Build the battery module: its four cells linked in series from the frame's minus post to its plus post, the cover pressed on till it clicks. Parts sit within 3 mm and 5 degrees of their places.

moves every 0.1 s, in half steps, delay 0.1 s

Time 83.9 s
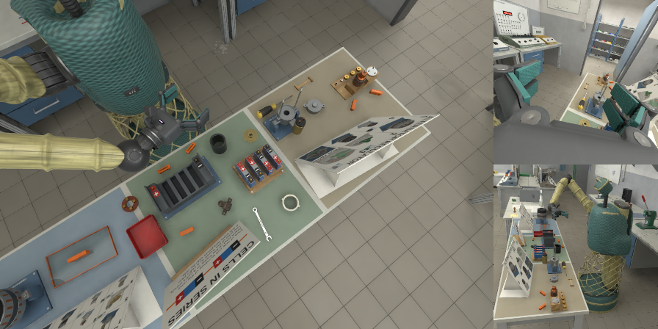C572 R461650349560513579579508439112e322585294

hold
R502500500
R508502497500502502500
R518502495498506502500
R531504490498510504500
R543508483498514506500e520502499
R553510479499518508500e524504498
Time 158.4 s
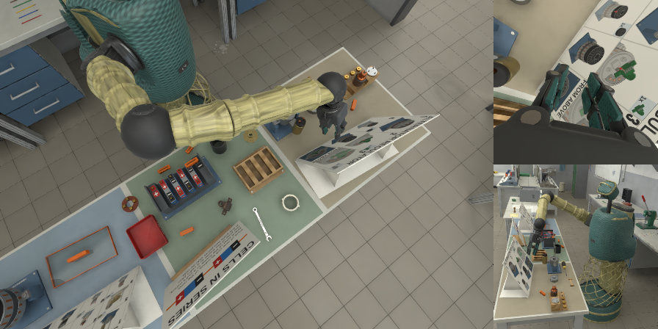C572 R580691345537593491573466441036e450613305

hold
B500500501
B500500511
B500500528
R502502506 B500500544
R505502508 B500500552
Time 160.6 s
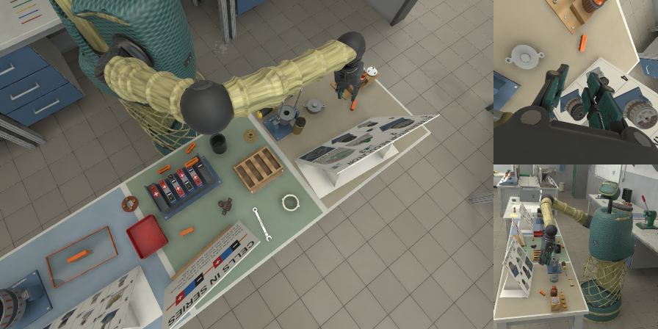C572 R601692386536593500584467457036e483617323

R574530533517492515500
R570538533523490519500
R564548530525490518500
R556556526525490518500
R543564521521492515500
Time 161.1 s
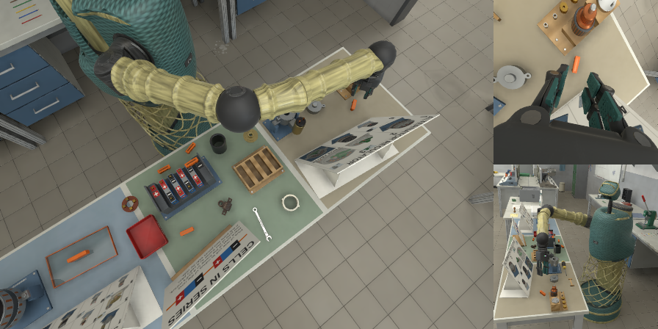C572 R620702394520596521591489461036e501640334

R531568516517494509500
R517562509512496505500
R506550506506498502500
R502536504502498498500
R500522500
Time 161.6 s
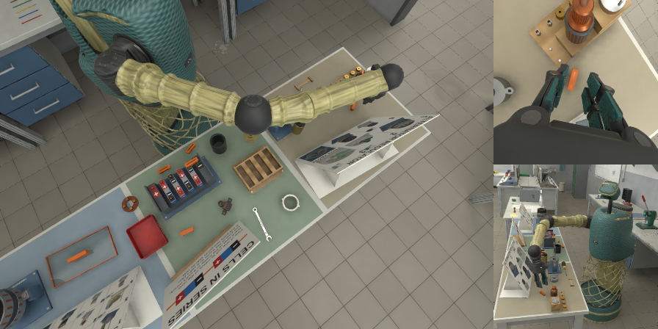C572 R626718397512594533594500465036e506654338

hold
R500502500
R500500502
hold
hold
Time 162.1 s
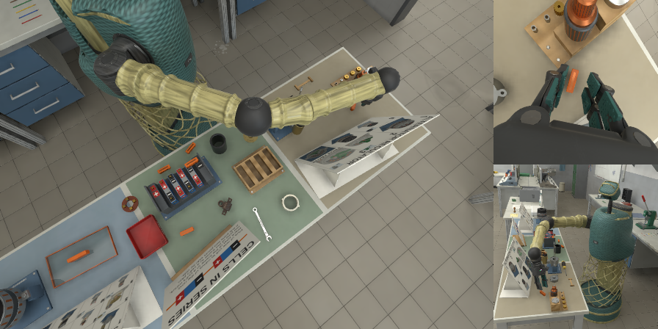C572 R626720397513594533594500465036e506655338

hold
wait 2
R496516496500500502491
R494534494500500502489
R494546494
R496544498
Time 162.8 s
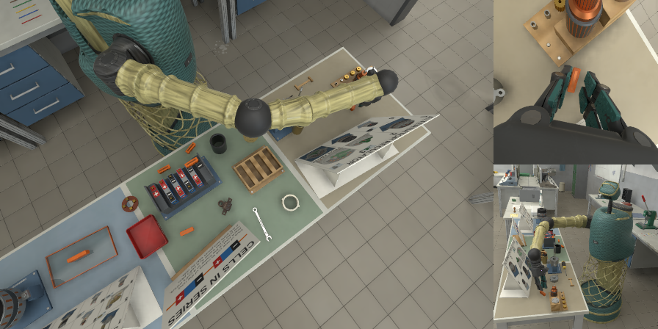C572 R625725396512594533594500465025e506658337

R498532500
R500518500
R500508500
hold
R500500500500500500475
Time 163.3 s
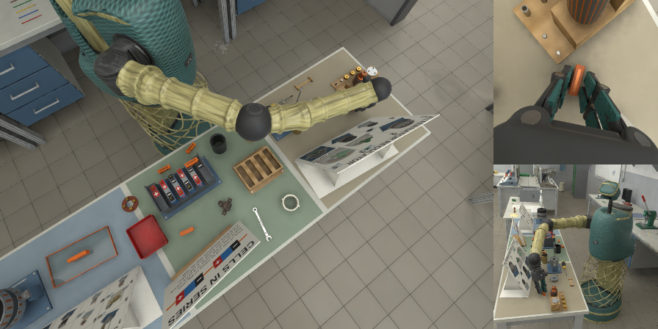C572 R625731396512594533594500465025e506661337

hold
hold
hold
hold
hold
R500480502
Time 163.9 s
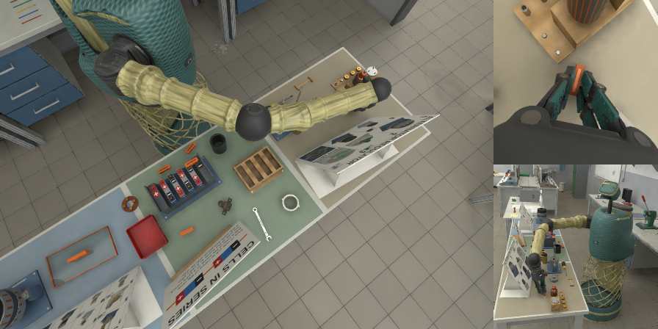C572 R625731395512594533594500465015e506661337

R498460498
R489442485496502496500
R480438467491504493500
R466442446485506487500e454428443
R458454433477506483500e444418440
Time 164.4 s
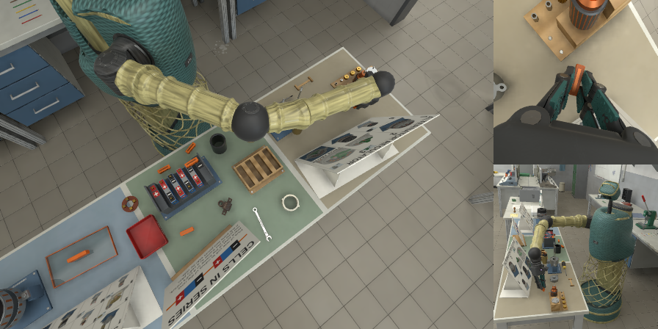C572 R622719391517594528593495463015e500649329

R455464427473506480500e440416444
R455472429471508480500
R453474425471508482500
R449470419473508486500
R441468418481506491500
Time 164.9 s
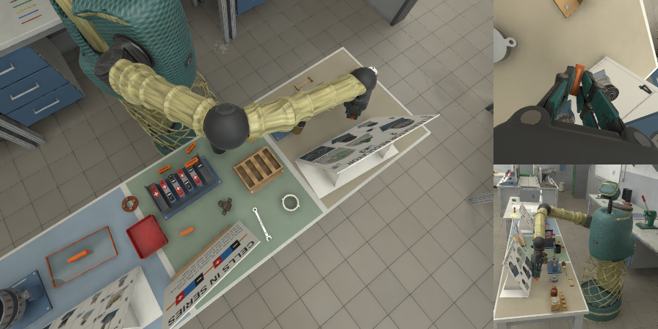C572 R610711371535594502587468462015e483627316

R435468422488506499500
R427468431
R422468439496504504500
R412468448498504504500
R409468456500504506500
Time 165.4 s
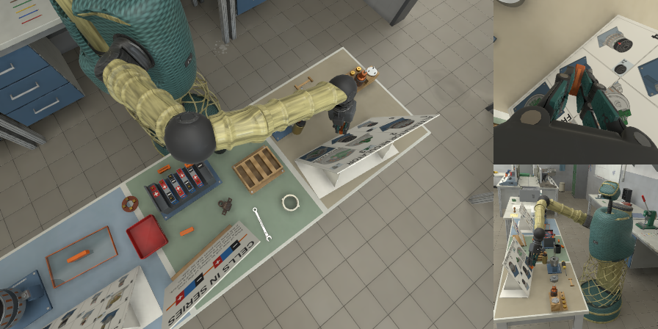C572 R590702352537593493584463461015e463618302

R410470468509502511500
R416474479515500515500
R439482488517500513500
R464488494513498509500
R484496501
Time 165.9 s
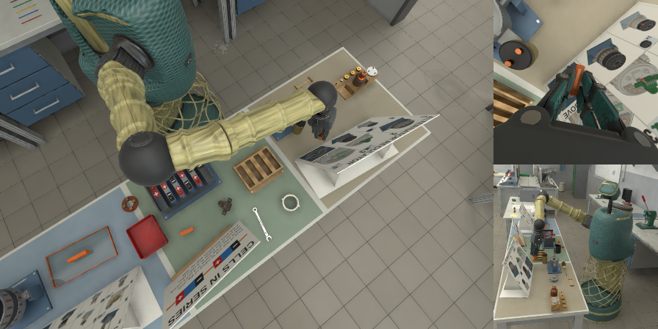C572 R569696345530595501586473457015e447618291

R496500502502500502500
hold
hold
B499500497
B494500486
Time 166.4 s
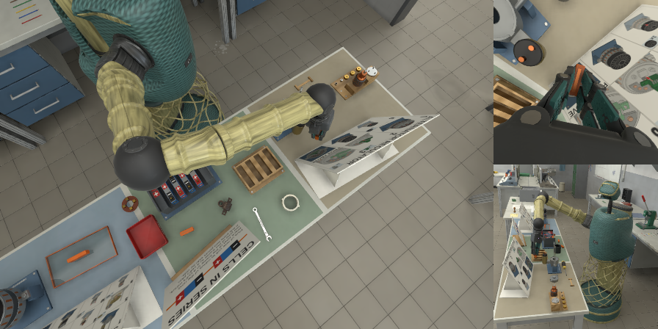C572 R568696345529596503587475457015e446618290

B488500472
R494494498 B482501457
B476501445
R496498498 B472502436
B470502430
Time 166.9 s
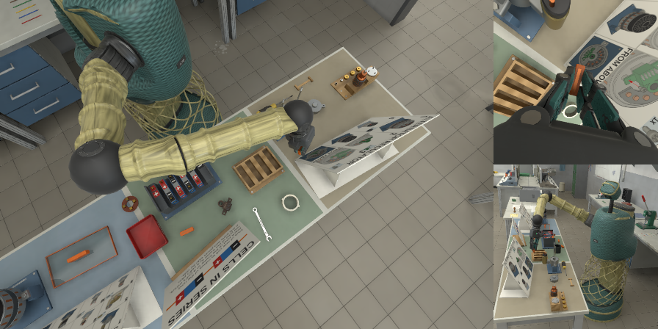C572 R543696325529596499580476445015e409618288

R498498500 B469502428
B469502430
B471502433
B475502442
B479501453
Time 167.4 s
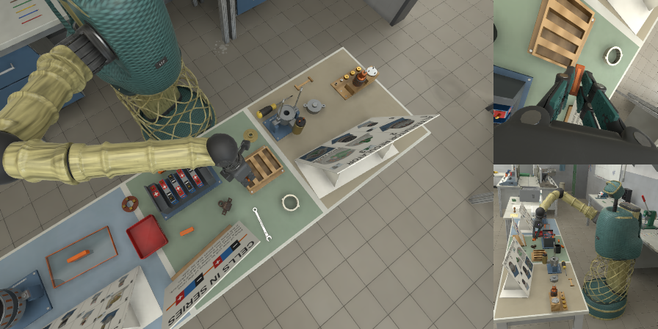C572 R491695298528596492563475426015e353618297

R504502502 B484501466
R504500504 B491500480
hold
R508502499
hold
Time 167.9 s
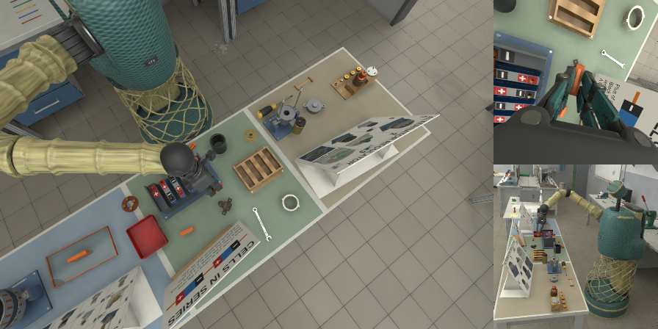C572 R473695293527596489556475421015e340618302

hold
hold
hold
R486496505506500500500
R469490510514500499500
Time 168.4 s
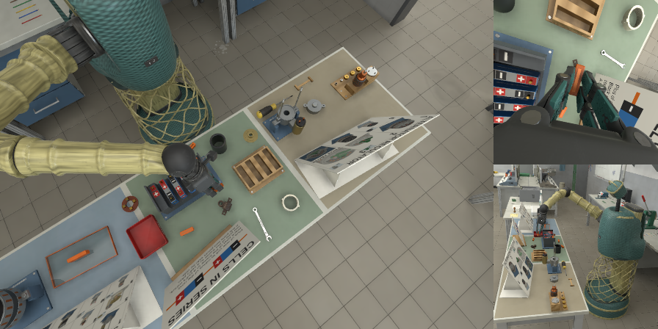C572 R473695293527596490556476421015e339618302

R445488516524498498500
R431492517532498500500
R421502519534498498500
R421516521530498498500
R443534518522498499500
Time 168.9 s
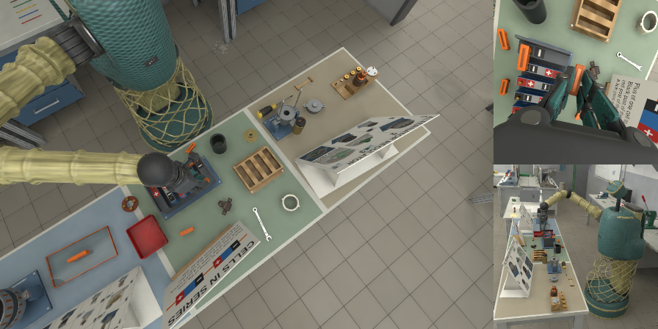C572 R456694298529595513557494418015e319628300

R471546512
R490542505504500502500
R496526502
R498512502
hold
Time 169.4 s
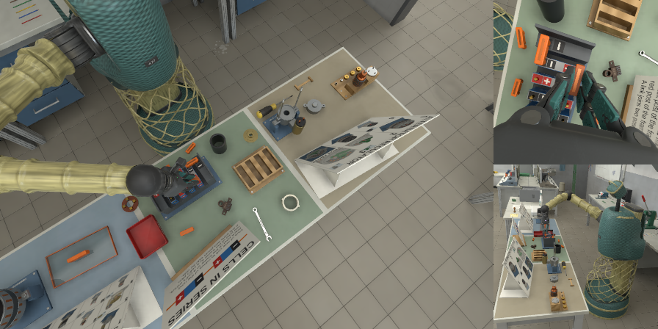C572 R450704299529594520557500418015e315633298

hold
hold
R500500500
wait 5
R500498502
hold
hold
R502500502
hold
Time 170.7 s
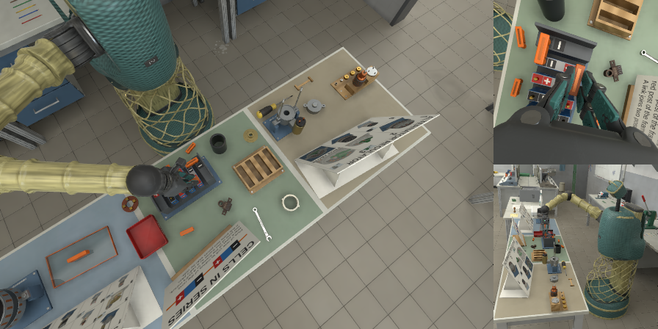C572 R450704300529594520557500418015e315633298

hold
R500502500500500498500
R498506500
R498508500
R500508500
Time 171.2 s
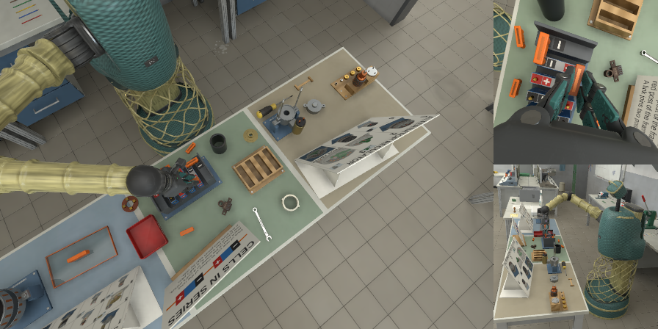C572 R450705300529593520557500418015e315634298

R502508500
R502508500
R500508500
R500510502
R500510502
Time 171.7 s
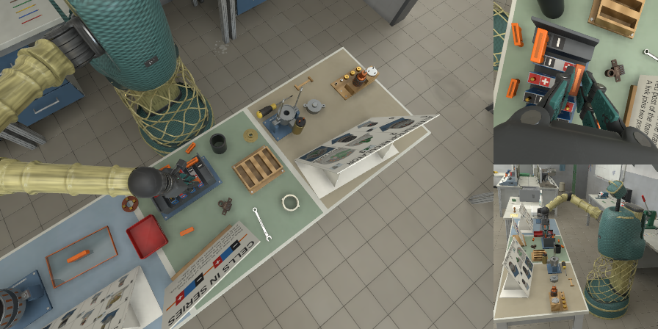C572 R450708299529594520557499418015e315635298

R500508502
hold
hold
hold
R502502502502500500512
R502500502
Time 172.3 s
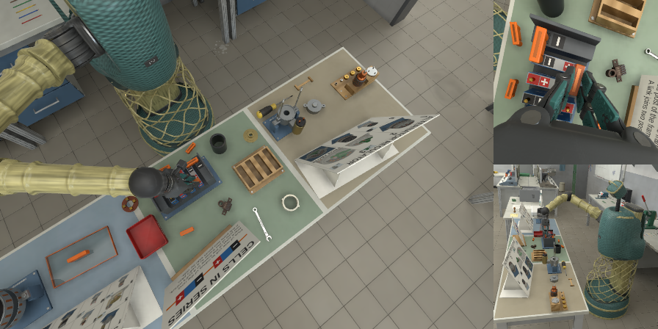C572 R450708299530593520557500418017e315635298

R500500500
R500498500
hold
hold
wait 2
R500482502
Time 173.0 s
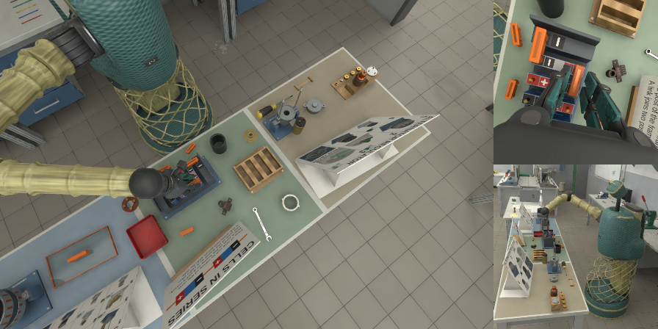C572 R450708299530593521557500418027e315635298

R500464498
R499450486498502500500
R496448470494504500503
R490466443490508503500
R486492415486510503504
